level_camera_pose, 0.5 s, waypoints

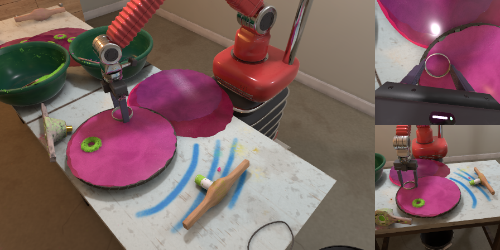R -253 721 793, 1 100 0, 53 0 -85, 81. Camera 782, 1 70 71, 100 -1 0
R437680448501600500553500415081

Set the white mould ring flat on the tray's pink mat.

R437668445501600500553500415073
